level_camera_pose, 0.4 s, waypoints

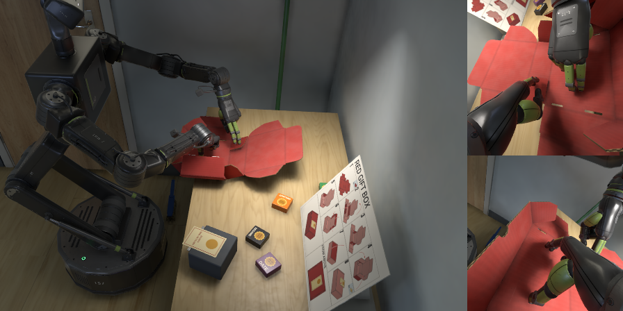R -93 1092 1217, 1 100 3, 18 -3 98, 96, tips 15 -11 122, 24 106 124, 6 107 126, -10 40 66, -21 39 60. L -20 1057 1337, -13 98 17, -56 -22 80, 40, tips 26 -83 89, 25 -136 105, 5 -141 113, -10 -38 59, -21 -38 55. Base. Camera 1888, 1 67 74, 100 -2 0
R477773554501600503518497598096t500500500i500500500m500500500r500500500l500500500 L495764584487598517444478580040t500500500i500500500m500500500r500500500l500500500 B500500500

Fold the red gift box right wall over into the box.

R476777554499600500518500598087t500502501m499498502l501500499 L495763588488598517448480583038t500500499i500501501m497504501l501500500
